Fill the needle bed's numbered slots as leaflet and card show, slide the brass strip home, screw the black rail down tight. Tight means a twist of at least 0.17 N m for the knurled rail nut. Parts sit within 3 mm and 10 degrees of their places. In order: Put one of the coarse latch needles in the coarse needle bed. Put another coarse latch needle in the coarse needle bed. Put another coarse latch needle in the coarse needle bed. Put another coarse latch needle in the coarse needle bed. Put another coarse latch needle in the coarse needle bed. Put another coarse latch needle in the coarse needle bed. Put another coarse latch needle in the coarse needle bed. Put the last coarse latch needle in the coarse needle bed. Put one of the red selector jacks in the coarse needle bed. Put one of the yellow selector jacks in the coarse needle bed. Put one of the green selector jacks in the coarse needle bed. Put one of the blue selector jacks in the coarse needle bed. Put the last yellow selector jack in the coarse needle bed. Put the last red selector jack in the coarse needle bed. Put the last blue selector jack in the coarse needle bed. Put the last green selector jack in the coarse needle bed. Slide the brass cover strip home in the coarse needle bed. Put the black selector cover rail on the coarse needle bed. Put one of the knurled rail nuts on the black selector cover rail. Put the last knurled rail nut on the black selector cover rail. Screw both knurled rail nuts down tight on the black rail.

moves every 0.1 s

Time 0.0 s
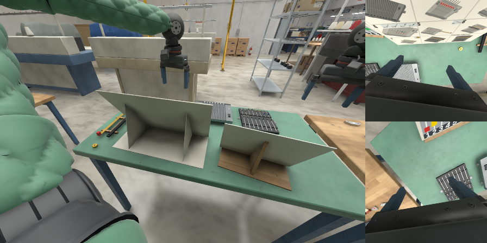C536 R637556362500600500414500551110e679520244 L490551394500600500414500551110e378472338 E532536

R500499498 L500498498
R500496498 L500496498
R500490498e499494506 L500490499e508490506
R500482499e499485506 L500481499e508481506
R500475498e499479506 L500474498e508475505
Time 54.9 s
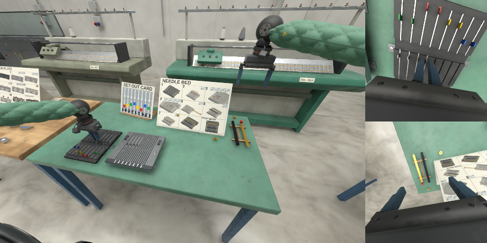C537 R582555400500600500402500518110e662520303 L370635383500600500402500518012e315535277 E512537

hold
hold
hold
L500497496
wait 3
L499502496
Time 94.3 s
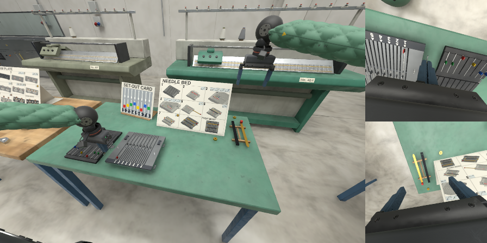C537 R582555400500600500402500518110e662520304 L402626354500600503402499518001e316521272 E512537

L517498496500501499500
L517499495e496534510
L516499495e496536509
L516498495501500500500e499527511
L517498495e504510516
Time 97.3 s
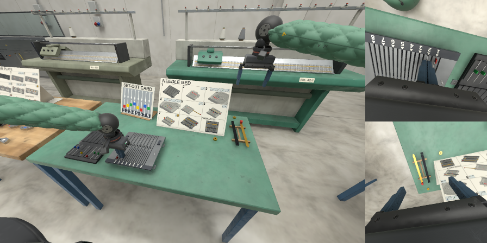C537 R582555400500600500402500518110e662520304 L421634352500600500402500519001e325519295 E512537

hold
hold
L500496499
L499489499
L497483499
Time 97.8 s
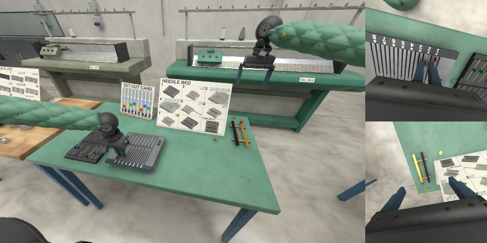C537 R582555400500600500402500518110e662520303 L421632352500600500402500519012e324519294 E512537

L487484501
L475489504
L468492506
L469495505e488518478
L471497504e497493487
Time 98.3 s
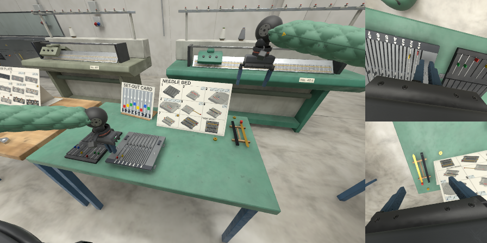C537 R582555400500600500402500518110e662520304 L409628355501600500402501519012e317530280 E512537

L472498504e506465495
L471497504e508461496
L462498507500499501500e505471491
L451498509e502478486
L447504509e501487488
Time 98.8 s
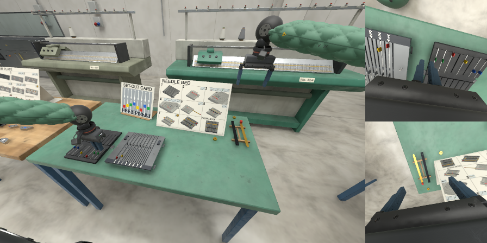C537 R582555400500600500402500518110e662520304 L388628358500600500402500518012e319511273 E512537

L454512508e499500496
L471517505e496512502
L487516502
L498510499
hold
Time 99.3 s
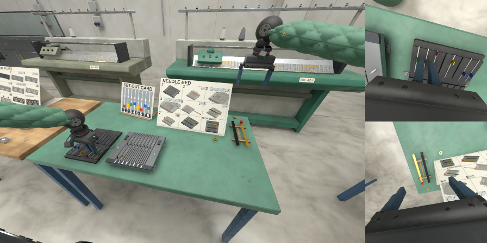C537 R582555400500600500402500518110e662520303 L378635360500600499402500518012e319511271 E512537

hold
hold
L500499499501500500500
L500499499
L501500499
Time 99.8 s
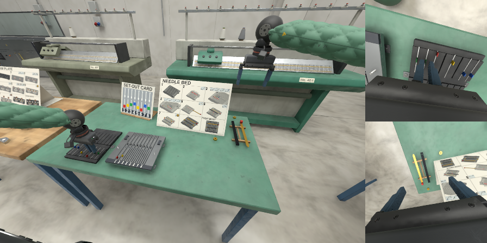C537 R582555400500600500402500518110e662520304 L377635360500600500402500518012e319511271 E512537

L501504499
L501508499500499500500
L501507499
L501504499501500500488
hold
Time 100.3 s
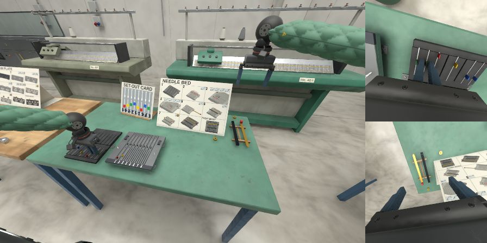C537 R582555400500600500402500518110e662520304 L378639361500600501402500518006e318514272 E512537

hold
hold
L500495499
L500487499
L504477498
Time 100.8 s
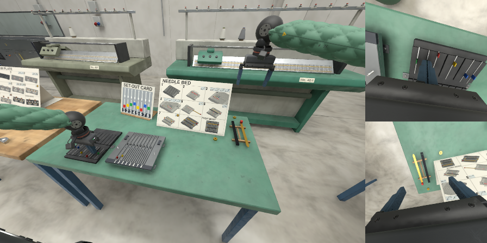C537 R582555400500600500402500518110e662520303 L378636361500600501402500518001e319512272 E512537

L515468496
L529468494
L542478492e499513513
L550491491501501500500
L549498492
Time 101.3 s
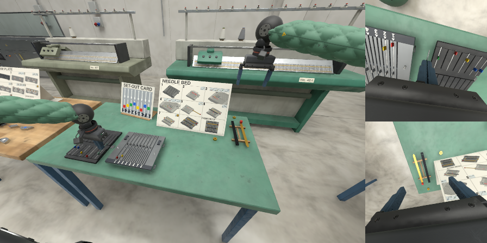C537 R582555401500600500402500518110e662520304 L396626358500600502402499518001e319511274 E512537

L546499492501500499500e493550522
L540498492501500499500e497540522
L534498492e508505528
L532498493501500499500e521473536
L534499493e527463541
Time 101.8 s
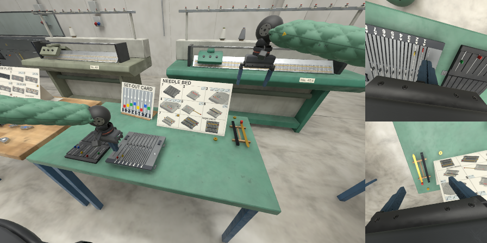C537 R582555400500600500402500518110e663520304 L415626356500600503402500518001e321519285 E512537

L538503493501501500500e529470545
L536507493e529478545
L522510495e521489533
L508510497e511496519
Le505499510
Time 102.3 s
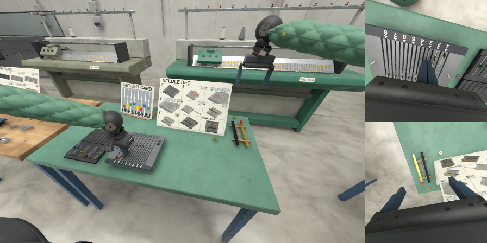C537 R582555400500600500402500518110e661519303 L427631353500600504402500519001e330511300 E512537

hold
hold
hold
L501499499500500500500
hold
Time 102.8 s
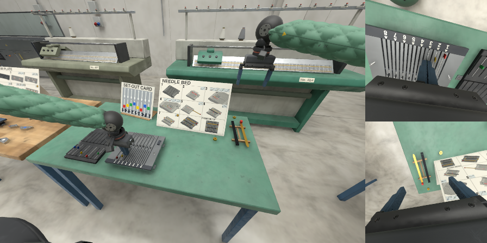C537 R582555400500600500402500518110e662520303 L427631354501600504402500519001e330511301 E512537

L500499500
L500499500
hold
hold
L501499499
L501501498
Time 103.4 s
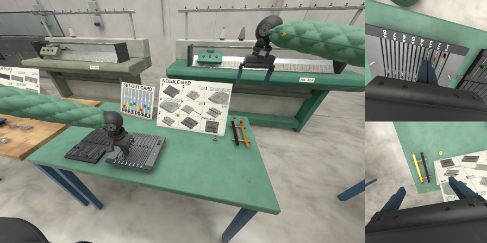C537 R582555400500600500402500518110e662520303 L427631354501600504402500519001e331511301 E512537

L500501498
L500501499
L500501499
L500502499
L500502499498500501500
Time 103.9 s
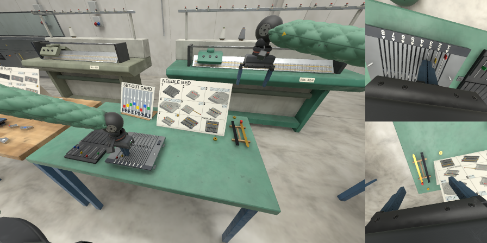C537 R582555400500600500402500518110e662520303 L427633354501600504402500519001e331511302 E512537

L501502499496500501500
hold
hold
hold
hold
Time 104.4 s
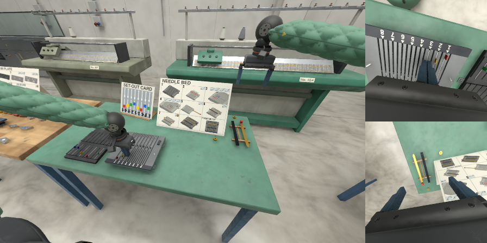C537 R582555400500600500402500518110e662520303 L427634354500600500402500519001e332510304 E512537

hold
L501498498500500500511
hold
hold
L500499499
L500497499
